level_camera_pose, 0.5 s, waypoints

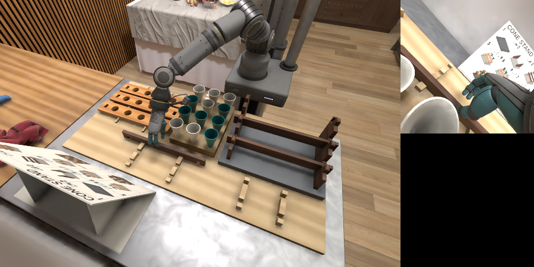R -138 558 436, 0 100 -1, -38 -1 -92, 25, tips 12 21 104, 18 58 105, 4 58 105. Base. Camera 636, 1 77 64, 100 -1 0
R466639359500600499462499408025t500500500i500500500m500500500 B500500500

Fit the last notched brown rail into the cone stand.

R466649359500600500461500408025
